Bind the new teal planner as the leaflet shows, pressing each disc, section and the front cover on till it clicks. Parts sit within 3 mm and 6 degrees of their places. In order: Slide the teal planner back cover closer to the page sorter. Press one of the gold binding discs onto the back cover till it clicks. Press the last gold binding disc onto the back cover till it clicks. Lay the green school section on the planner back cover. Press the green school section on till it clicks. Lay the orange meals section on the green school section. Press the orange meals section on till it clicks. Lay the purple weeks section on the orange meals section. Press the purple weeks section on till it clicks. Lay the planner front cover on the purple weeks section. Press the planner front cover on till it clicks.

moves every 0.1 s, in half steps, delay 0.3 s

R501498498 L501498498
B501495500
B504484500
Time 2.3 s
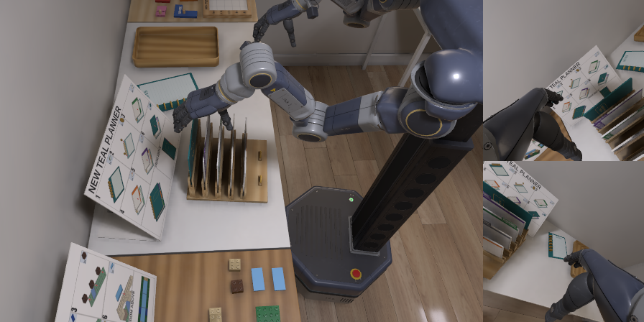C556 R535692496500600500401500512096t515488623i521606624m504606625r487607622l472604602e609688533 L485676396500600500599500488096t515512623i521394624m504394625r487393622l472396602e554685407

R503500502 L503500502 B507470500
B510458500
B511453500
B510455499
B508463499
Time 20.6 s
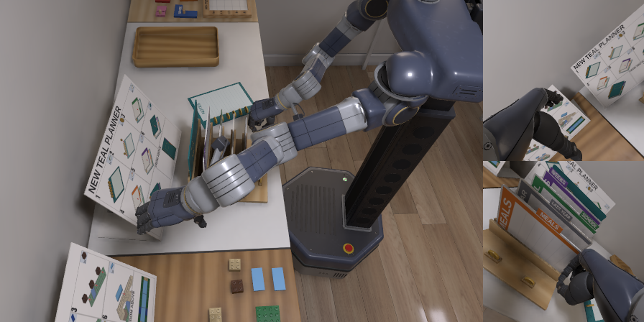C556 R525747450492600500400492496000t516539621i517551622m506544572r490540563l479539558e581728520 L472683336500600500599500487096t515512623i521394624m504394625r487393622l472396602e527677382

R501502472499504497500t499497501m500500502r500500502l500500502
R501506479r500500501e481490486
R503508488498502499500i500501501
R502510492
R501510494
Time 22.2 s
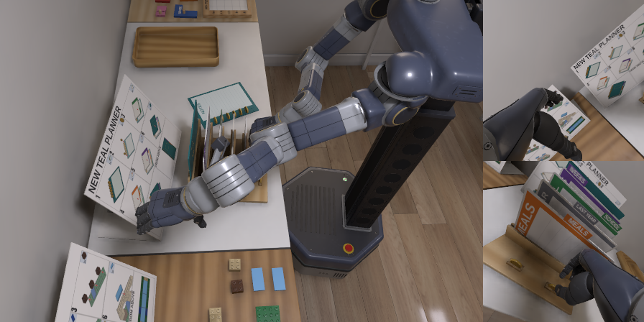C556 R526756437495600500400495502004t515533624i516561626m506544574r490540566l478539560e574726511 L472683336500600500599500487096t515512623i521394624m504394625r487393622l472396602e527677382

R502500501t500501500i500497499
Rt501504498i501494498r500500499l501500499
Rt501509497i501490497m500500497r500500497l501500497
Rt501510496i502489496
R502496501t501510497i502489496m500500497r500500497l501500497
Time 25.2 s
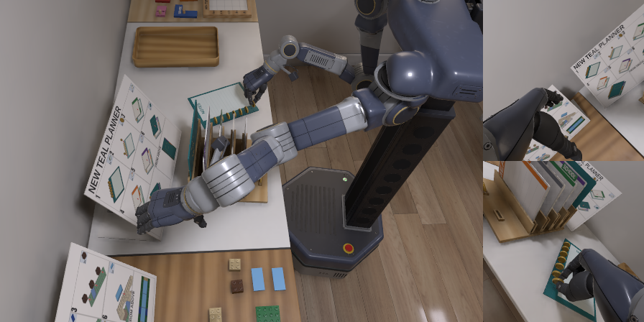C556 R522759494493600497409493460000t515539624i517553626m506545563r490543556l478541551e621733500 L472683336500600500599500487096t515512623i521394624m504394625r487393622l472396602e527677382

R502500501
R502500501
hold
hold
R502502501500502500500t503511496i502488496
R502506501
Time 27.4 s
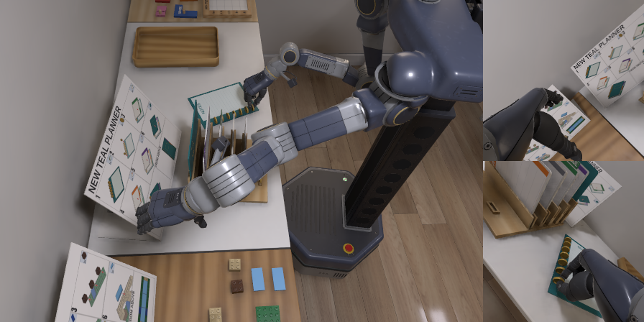C556 R522764494492600497407491464000t515540623i516553626m506545563r490543556l478541551e624732497 L472683336500600500599500487096t515512623i521394624m504394625r487393622l472396602e527677382

hold
R507520500
R509524501
Rt502517493i504478490
hold
hold
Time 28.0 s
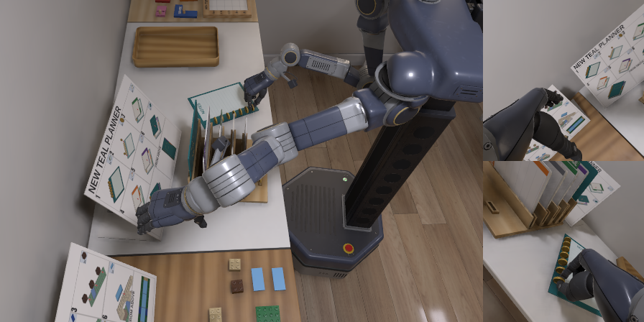C556 R522764494491600497407490465000t515541623i516554626m506545563r490543556l478541551e624732496 L472683336500600500599500487096t515512623i521394624m504394625r487393622l472396602e527677382

R504516500t502513495i503481492
R503510499t502511496i502483493
R502506501t502509497i503484494
R502502501t502509497i503486495
R502498501t501508497i502487495
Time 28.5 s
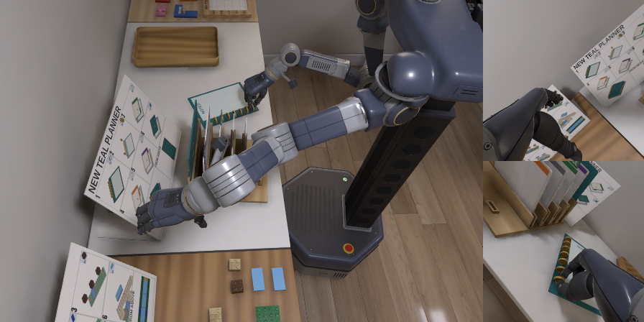C556 R522764494491600497407491465000t514541623i516554626m506545563r490543556l478541551e624732496 L472683336500600500599500487096t515512623i521394624m504394625r487393622l472396602e527677382

R502494501t500508498i500488496
R503490502t500508498
R503486502i502489496
R503490499t501508497i501490496
hold
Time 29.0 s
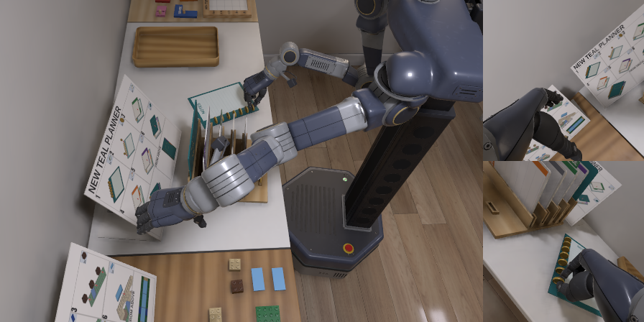C556 R522763494492600497407492465000t515540624i517554626m506545563r490543556l478541551e623732497 L472683336500600500599500487096t515512623i521394624m504394625r487393622l472396602e527677382

hold
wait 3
R502504504
R502510504t501506499i501493498
R502510501t500502499i500498499
Rt500499500i500501500
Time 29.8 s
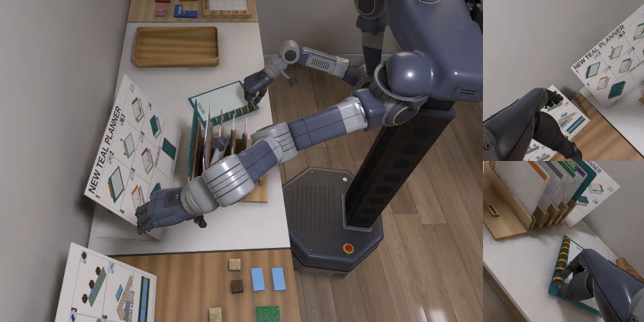C556 R522762494492600497407492465000t515540624i516554626m506545563r490543556l478541551e623732498 L472683336500600500599500487096t515512623i521394624m504394625r487393622l472396602e527677382

R503500502t500498500i500502500
R505500503t500497500i500502500
hold
Rt501500500
Rt500501500
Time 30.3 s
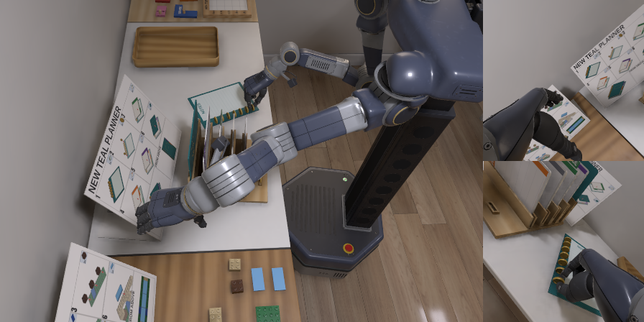C556 R522763494492600497407492465000t514538624i516556626m506545563r490543556l478541551e624732497 L472683336500600500599500487096t515512623i521394624m504394625r487393622l472396602e527677382

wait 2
Lr500502500
Li501500500m501500500r500520501l501508504
Li502500500r501551487l503537506
Li502500500m502500500r502562457l507561486
Lr502541448l506553460
Lr502514463l505526456
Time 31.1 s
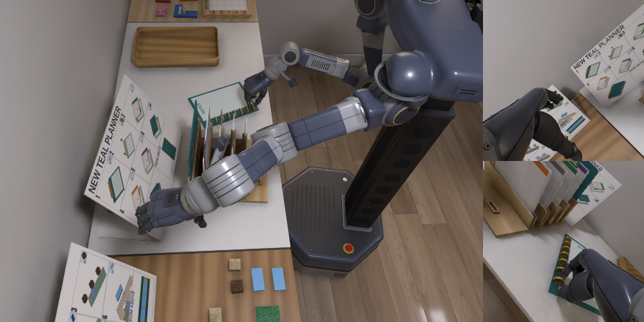C556 R522763494492600497407492465000t514537624i516557626m506545563r490543556l478541551e624732497 L472683336500600500599500487096t515512623i521394624m504394625r488399622l472397603e527677382

Lr501501487
hold
R502496501 L505500508t500496501i501507501m500504500r500500496l500499495
R502480504 L520514529496502507500t500488501i501515501m500512500
R504462512 L534530551493504515500i500514501m500512500
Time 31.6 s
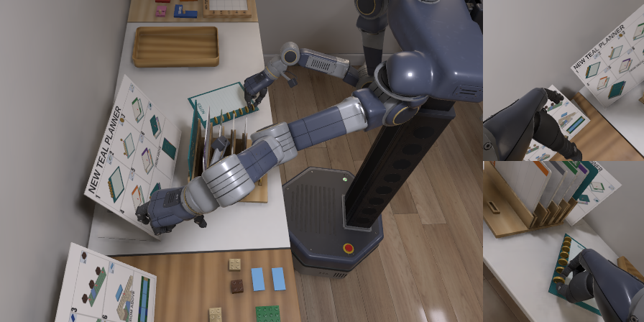C556 R522763494492600497407492465000t514537624i516557626m506545563r490543556l478541551e624732497 L472683336500600500599500487096t515512623i523394624m506394625r490460570l479462565e527677382

R506454532 L543538559493504515500t500487500i500511500m500512500
R508454556i499502500m500500502r500499502l500499501 L548540560494502513500t500488500i500511500m500512500
R512458580t501499500m500497504r500496503l501497503 L550542556495500511500t500487500i500511500m500512500
R515462594t501498500i500501499m500499507r500499505l501498505 L551542555496498510500t500487500i500511500m500512500
R515466598m500500504r500499503 L552542553498498508500t500489500i500512500m500512500
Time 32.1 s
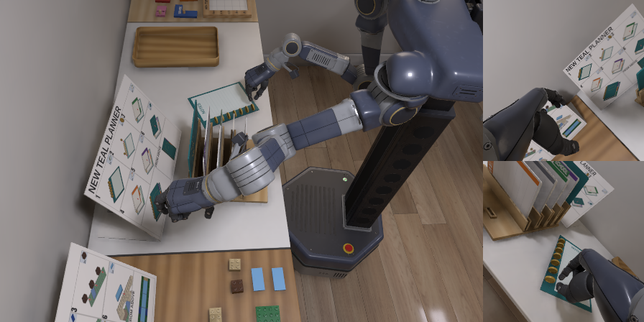C556 R523755499492600497407492465000t514537624i516557626m506545563r490543556l478541551e622732499 L479690346491599496598509485072t515497624i524412626m506409625r490460566l479461560e529689391

R515468594m500500502r500501505 L553542551500498507500t500490500i500513500m500512500e541554551
R511480558m500500502l500501503 L554540550502496504500t500491500i500513500m500512500
R505494519 L555538548503496502500t500491500i500506500m500512500
R502500501m500500502r500500502l500500502 L554540545503498502500t500490500i500505500m500505500
Rm500500502l500500501 L556540543t500497500m500505500
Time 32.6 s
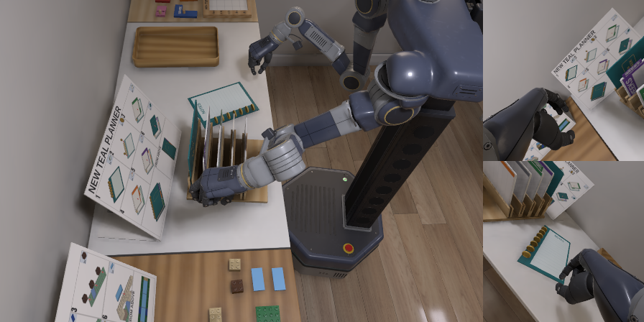C556 R526746523492600497407492465000t515536624i516558625m506543569r490541562l479539556e614734506 L492702360482598493598517486034t515479624i524432626m506428625r490460566l479461560e539708407

Rm500500502l500500501 L557538544504500500500t500496500
Rm500500502r500499501 L556538546505498499500t500498499i500503499m500503499
Rm500500502 L553540547505498499500t501490497i499505498m500505498r500499498l500500498e589542527
L549542546505500499500t500498500i500499500m501500500r500499500l500500499
L541538539504500498500i500498501m500499501r500500501l500500501
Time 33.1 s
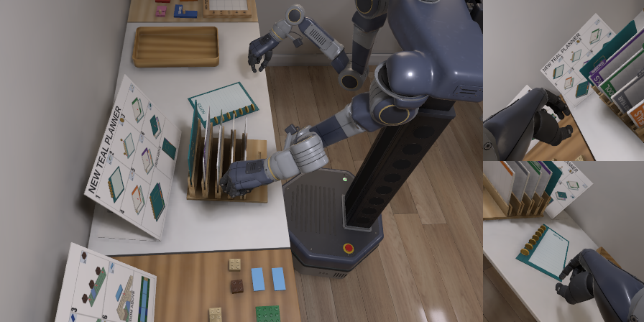C556 R527746524492600497407492465000t515536624i516559625m507543572r490541565l478540559e613734507 L506711372480598495597519489017t515471624i524438626m506438626r490460566l479461560e556721417

L533532534504498498500l500500501
L528530531m500499500
L521524527
L517520522
L514520523503498499500
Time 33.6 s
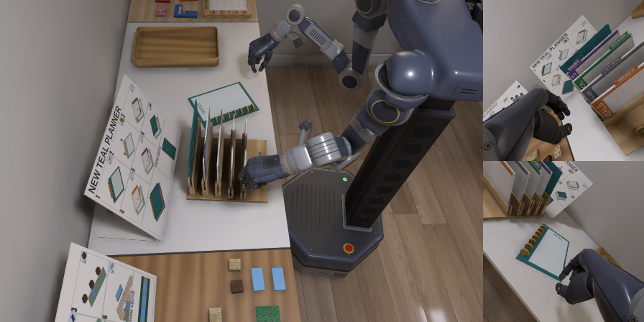C556 R527746524492600497407492465000t515536624i516559625m507543574r490540566l478540559e613734507 L518722384482598498598518491013t515467624i524439626m506439625r490460566l479461560e586732418

L515522526
L516528531502498497500
L518538544500498496500
L519546554500496496500
L517550557501496494500
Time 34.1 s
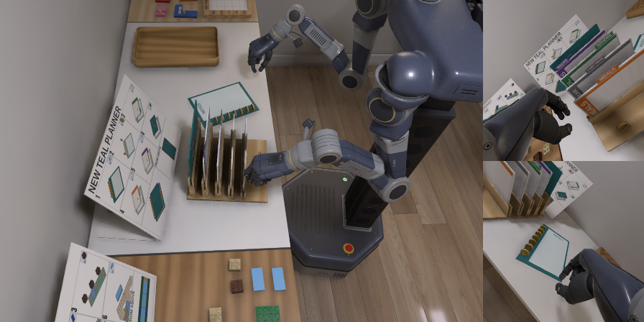C556 R527746524492600497407492465000t515536624i516559625m507543574r490540566l478540559e613734507 L522728391483598499598517492014t515468624i524439626m507439625r490460566l478461560e616730391

L510548556502496492500
L505544553502498489500
L503540544501498491500
L503538533501498494500
L504532521500500496500
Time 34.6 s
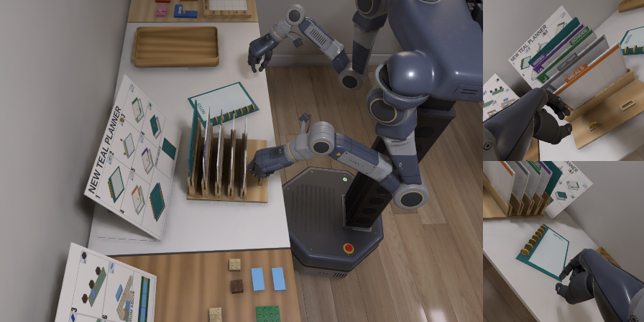C556 R527746524492600497407492465000t515536624i516559625m507543574r490540566l478540559e613734507 L527742406490599500599510496014t515468624i524439626m507439625r490460566l478461560e626725382

L503524511501500498500
L502518504
hold
hold
hold
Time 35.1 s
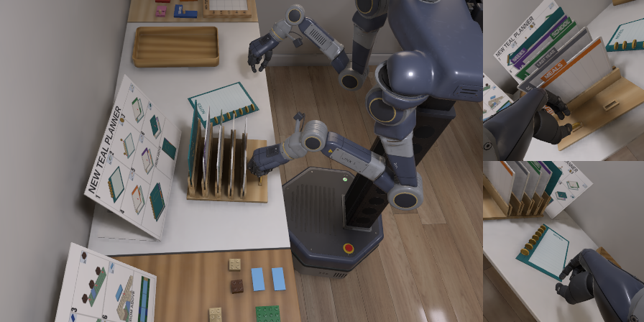C556 R527746524492600497407492465000t515536624i516559625m507543574r490540566l478540559e613734507 L527751413494600500600506497014t515468624i524439626m507439625r490460566l478461560e624725382

hold
hold
L501500498
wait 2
L503520499
L503540499t500496500i500506499m500504500
L501542498500500500500t500495500m500505500
L501532498t500495500i500506500m500505500
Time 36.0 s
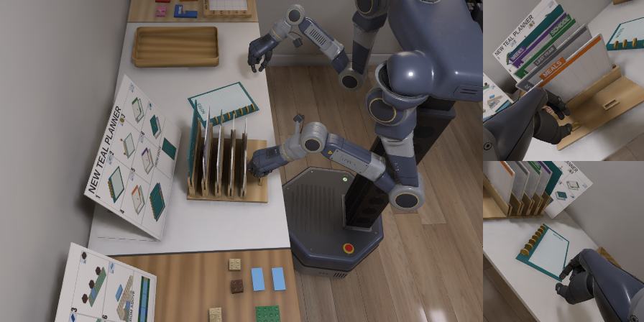C556 R527746524492600497407492465000t515536624i516559625m507543574r490540566l478540559e613734507 L527752412494600500600506497014t515468624i524439626m507439625r490460566l478461560e625725381

L502518501t500496500i500504500m500505500
L502506501500500500500t500496500i500505500m500505500
Lt500501500i500501500m500505500
Lt500495498i499502499m500501499r500500499
Lt501490496i499504498m499502498r500500497l501500497
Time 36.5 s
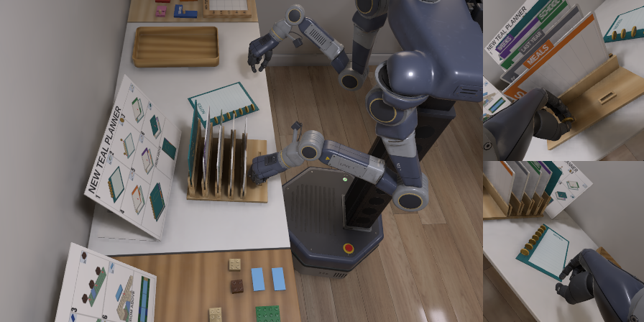C556 R527746524492600497407492465000t515536624i516559625m507543574r490540566l478540559e613734507 L527761412495600500600505497003t515463624i524445626m507444625r490460566l478461560e627723380

Lt501488496i499505498
L503496499m499504498r500500497
L502478504t501491497r500500497l501500497
L503458511r500500497e485508502
L506446529500498500500i498506498r500500497e474514508
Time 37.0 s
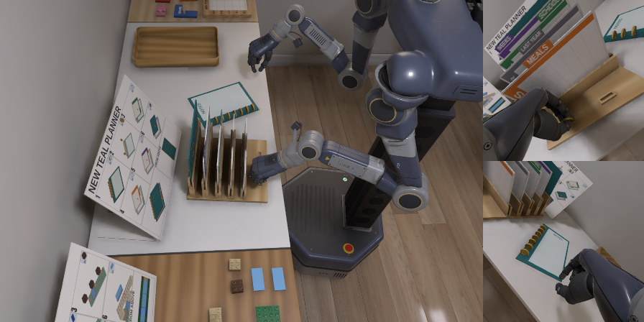C556 R527746524492600497407492465000t515536624i516559625m507543574r490540566l478540559e613734507 L527761412495600500600505497000t515461624i524446625m506445625r490460564l479461557e627723380

L507444549500494500500r500500497l500500498
L508444571500492500500
L509448585499492502500
L507450591499492502500r499499498l500499498
L505452592502490501500
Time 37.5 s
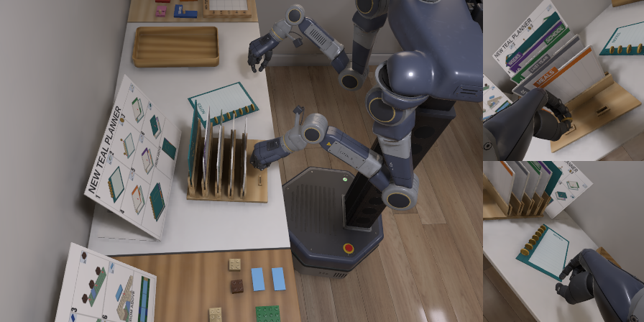C556 R527746524492600497407492465000t515536624i516559625m507543574r490540566l478540559e613734507 L528750418495600500600505499000t515461624i524446626m506446625r491460560l479461554e622726382

L500456592502488501500
L493462592499488502500r500499499l500499499
L480470593499488502500
L466480590500488500500
L451494580501486498500t501491497r500498499l500499500
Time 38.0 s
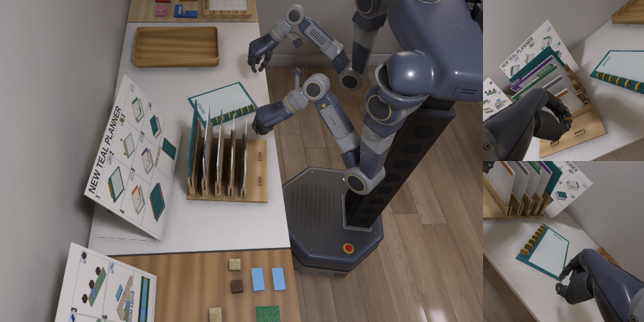C556 R527746524492600497407492465000t515536624i516559625m507543574r490540566l478540559e613734507 L528736445493600500599507510000t515461624i523447626m506446625r490459557l479460552e601734399

L438506570500486500500
L427520554500484500500
L418532541501484498500e465476554
L413540527501484498500
L415544516502484501500
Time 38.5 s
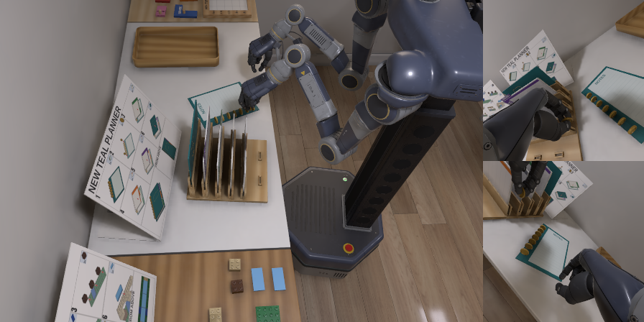C556 R527746524492600497407492465000t515536624i516559625m507543574r490540566l478540559e613734507 L517734466493600498597507522000t515461624i523447626m506446625r490457556l478458551e584731423

L417546505503484502500
L422548501503486499500
L436546498503488499500
L453542497502492501500
L472536497502496501500
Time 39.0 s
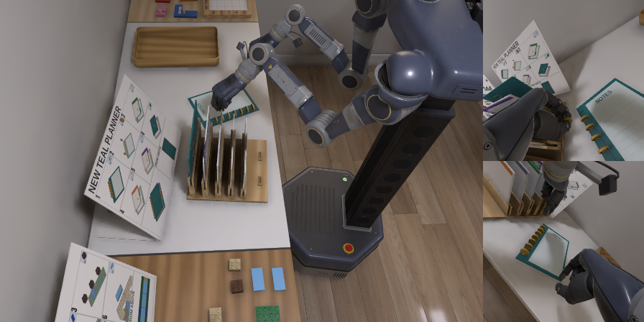C556 R527746524492600497407492465000t515536624i516559625m507543574r490540566l478540559e613734507 L492745474495600497592505538000t515461624i523447626m506446625r490457556l478458551e574724434

L489530495502498501500
L498516496
hold
hold
L501510498502498501500
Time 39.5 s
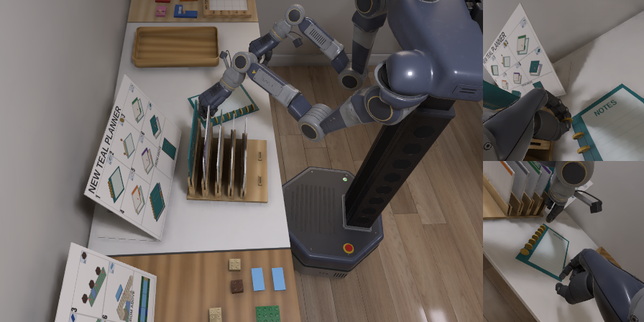C556 R527746524492600497407492465000t515536624i516559625m507543574r490540566l478540559e613734507 L483755474496600497590505543000t515461624i523447626m506446625r490457556l478458551e568721437

L502520497
L502522497t500492498m500505498
L501520498501500503500
L501516498
L501510498
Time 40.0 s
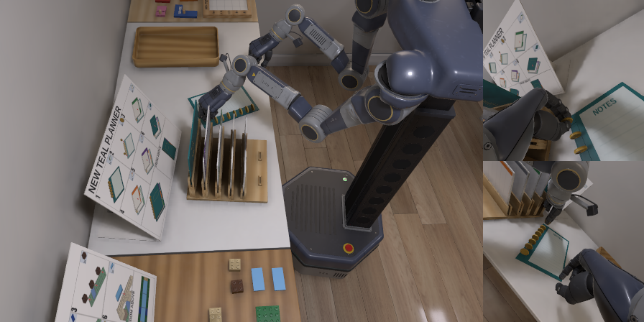C556 R527746524492600497407492465000t515536624i516559625m507543574r490540566l478540559e613734507 L483758474496600498590505544000t515461624i523447626m506446625r490457556l478458551e569721436

L501504498500498500500
hold
hold
L504502498t501490497m500505497
L504506498t501489496
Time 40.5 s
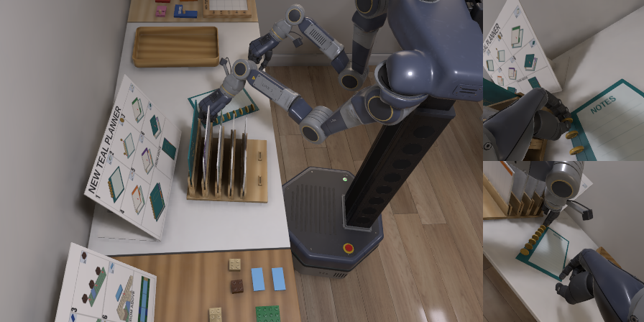C556 R527746524492600497407492465000t515536624i516559625m507543574r490540566l478540559e613734507 L482762474495600498589506545000t515462624i523447625m506446625r490457556l478458551e569722436

L504508498
L502506497
L501506498
L501508498
L501506498
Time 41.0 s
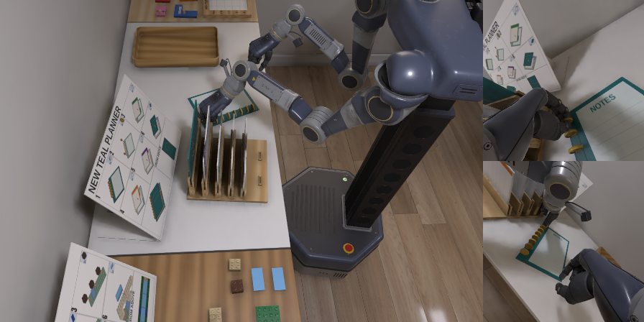C556 R527746524492600497407492465000t515536624i516559625m507543574r490540566l478540559e613734507 L483763474495600498589506545000t515461624i523447626m507446625r490457556l478458551e569722435

hold
hold
L504510498500494500500t502484494i498509496m499508496r500500501
L504512498500490500500t503478491i497512495m499511495
L504512498499492497500
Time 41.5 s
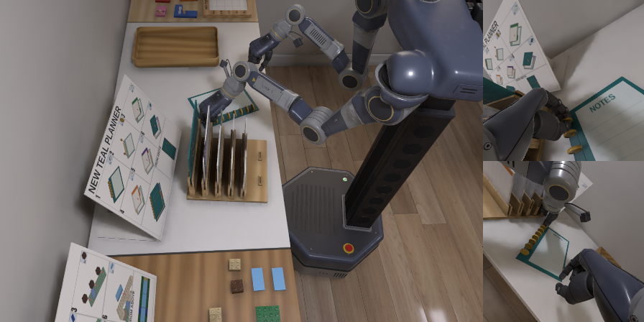C556 R527746524492600497407492465000t515536624i516559625m507543574r490540566l478540559e613734507 L483764474494600498589506545000t515461624i523447626m507446625r490457556l478458551e569722435

L504512498r499500499
hold
hold
L505516496
L505518496
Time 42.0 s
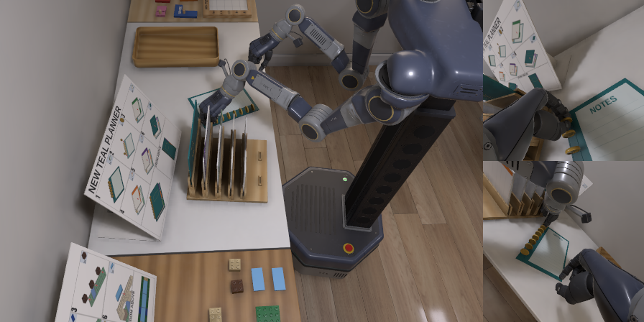C556 R527746524492600497407492465000t515536624i516559625m507543574r490540566l478540559e613734507 L482764474495600498587506550000t515461624i522447625m507447624r490457556l478458551e568721437

L506522494
L506524494
Lt503477490m498510495
L506524494499498497500
hold
L506524494
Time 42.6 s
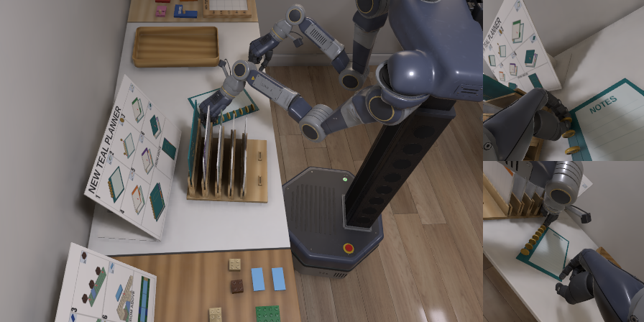C556 R527746524492600497407492465000t515536624i516559625m507543574r490540566l478540559e613734507 L482764474494600498587506549000t515461624i522447625m507447624r489457556l478458551e568721437

L506524494499500497500t503479491i499511495m500509496
L505518496t503481492i499510496m500508496
L504510498t503482493i499509496m500508497
L503502499t503483494m499507497
L501494498t502484494i498508497
L501488498
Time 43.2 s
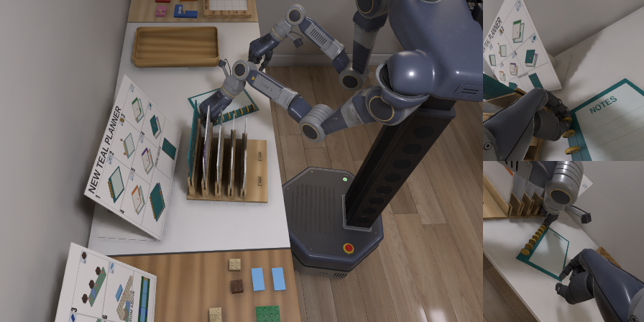C556 R527746524492600497407492465000t515536624i516559625m507543574r490540566l478540559e613734507 L483764474494600498586506550000t514460624i524447625m506446624r489457556l478458551e568721437

L503484499t502484494
L503488499
hold
L501496498t502485495m500507497
hold
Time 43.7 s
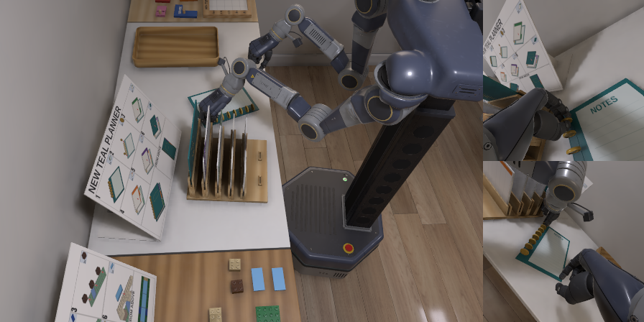C556 R526746524492600497407492465000t515536624i516559625m507543574r490540566l478540559e613734507 L483762474495600497586506550000t515461624i524447625m506446625r489457556l478458551e568721437

Li498508497
hold
L501502498
L501508498
L501508498t501492497i499504498m500503498
L501506498t500501500i500501500m500501500
L501504498t500502500i500498500m500499500
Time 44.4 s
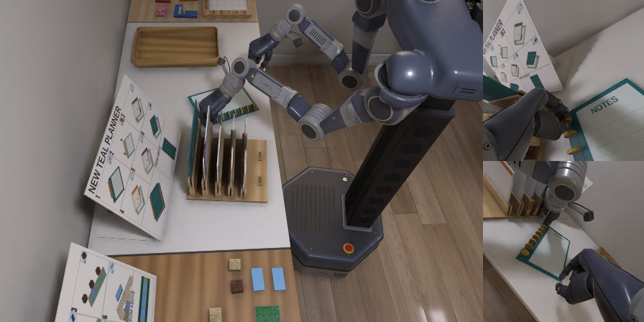C556 R527746524492600497407492465000t515536624i516559625m507543574r490540566l478540559e613734507 L482762474495600497586506550000t515461624i523447626m506446625r489457556l478458551e568721437

Lt500502500i500497500m500497500
L501500498t500502500m500497500
Li500498500
hold
Lt500502500
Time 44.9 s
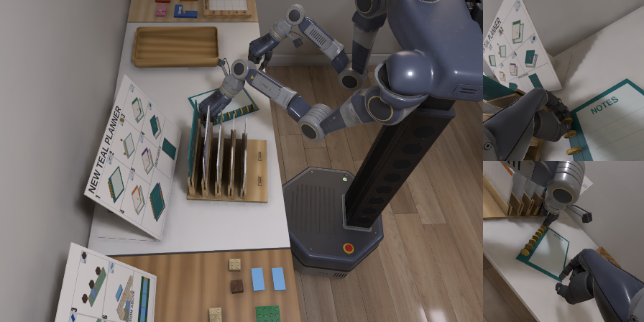C556 R527746524492600497407492465000t515536624i516559625m507543574r490540566l478540559e613734507 L482764474495600498586506550004t515463624i523444626m506444625r489457556l478458551e568721437

hold
Rt500498501i500502501m500500501
Rt499489503i500514503m499501512
Rt499472503i501527503m498512533 Lt501502500
Rt500461499i505537499m498539546
Rt501464496i505533496m501559536
Ri506520496m502544517
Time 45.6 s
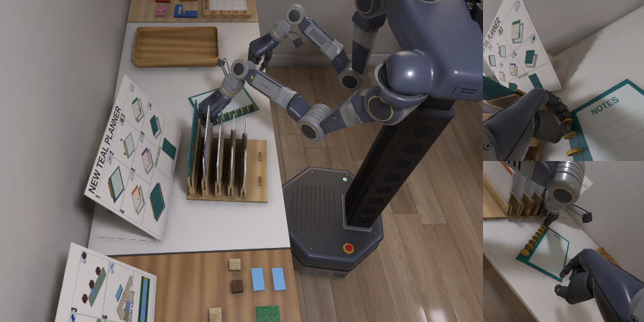C556 R527746524492600497407492465006t515532625i516563627m506543577r490540566l478540559e613734507 L482764474495600498586505550007t514465624i523443626m506443625r489457556l478458551e568721437

Rm502526502
Rm501510499 Lt500501501
hold
Rm500503500
hold
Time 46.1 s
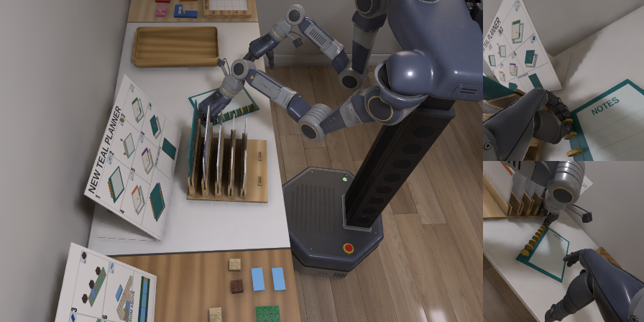C556 R527746524492600497407492465096t515489623i523605624m506600626r490540566l478540559e613734507 L482764474495600498586505550008t515465624i523443626m506443625r489457556l478458551e568721437

hold
Lt501500500
Lt501500500
Lt500499500
Lt499500500
Lt499500500
hold
hold
Lt500500499
hold
hold
hold
Lt500500501
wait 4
Rt500512501i500491501m500493500 L501478498
Rt500517501i500485501m500488500 L499454497
Rt500515501i501487500m500488500 L496430500t500499499
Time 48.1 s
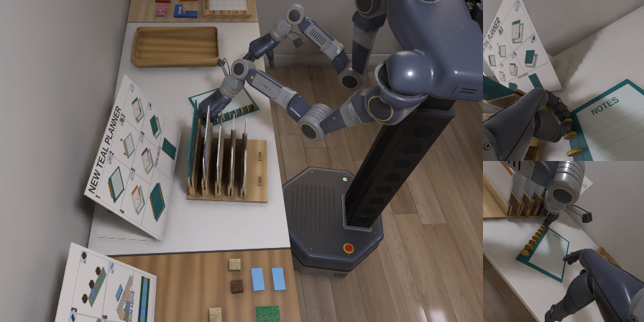C556 R527746524492600497407492465096t515488623i523606624m507607625r490540566l478540559e613734507 L482764474495600498586506550007t515465625i523443626m506443625r489457556l478458551e568721437

Rt500513500i501489500m500488500 L493414500497502501500i500498500r500501502l500501501
Rt500514500i500488500m500488500 L489402498497504501500r501503503l500500503
Rt500513500i500487500m500488500 L485396493497504501500i500499500m500499500r500502506l500501503
Rt500511500i500488500m500488500 L484396483497502501500t500500501r500501504l501502506
Rt500509500i500488500m500488500 L484400472497502501500r500500503
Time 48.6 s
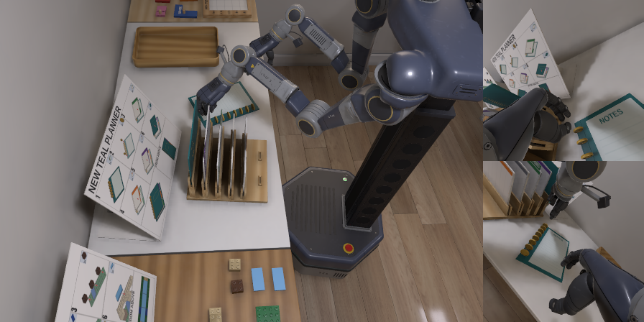C556 R527746524492600497407492465070t515506624i524589625m506593625r490540566l478540559e613734507 L481750474495600497587506549007t515465624i523443626m506443625r489458556l478458551e566718439

Rt500509500i500488500m500488500 L485408456497504501500r500500502l500500503
R500496493t500509500i500488500m500488500 L486416442r500500502l500500502
R491482469501504503500t500509500i500495500m500488500 L489426425r500500502
R482468442501506503500t500503500i500496500m500495500 L491436415r500500502e481494489
R478462428499506502500t500503500m500496500 L495452405500502500500r500500502
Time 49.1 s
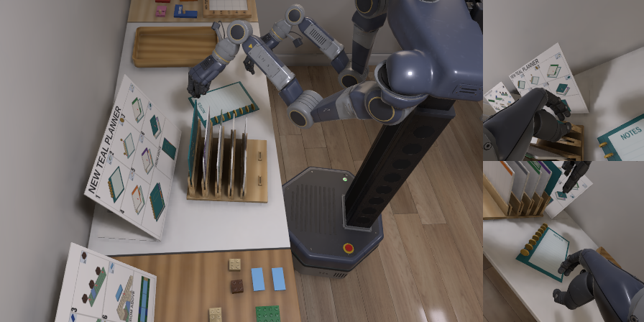C556 R527746524492600497407492465033t515523624i524569625m506573625r490540566l478540559e613734507 L477722468494600495588508546008t515465625i523442626m506442625r490460562l478461558e559712442

R478462428498508503500t500502499i500496499m500498499 L498464400
R478462428498508503500t500502500i500499500m500498500 L500474397
R479462426500508504500t500503499i500498499m500498499 L499480394
R481464427500508504500t499500500i500501500m500500501e463496541 L499488394
R481464427498506503500 L502494393
